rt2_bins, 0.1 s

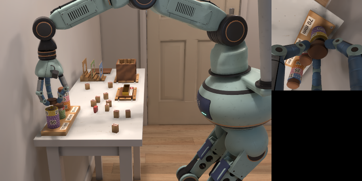R 647 94 122, 0 0 -100, 98 -17 0, 34, tips 0 -22 146, 23 12 146, -23 13 146. Camera 489 1165 501, -12 -94 -32, -99 14 -2

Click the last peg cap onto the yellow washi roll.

0 128 128 128 128 128 128 221 128 128 128 127 129 128 128 128 128
